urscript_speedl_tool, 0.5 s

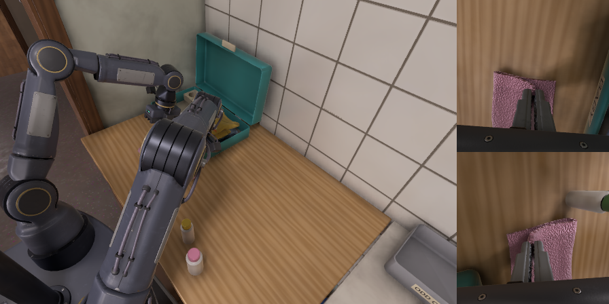R -107 629 549, -27 94 -22, -72 -35 -60, 4. L -232 631 699, -27 93 -23, 71 36 61, 4. Base. Camera 670, 2 71 71, 100 -3 0

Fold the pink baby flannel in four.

speedl(in_tool([-0.001, -0.007, 0.005, -0.01, 0.00, 0.00]), a=5) # right
rq_move(246) # right
speedl(in_tool([0.000, 0.005, 0.003, 0.01, 0.00, 0.00]), a=5) # left
rq_move(245) # left
set_base([0.000, 0.000, 0.000])
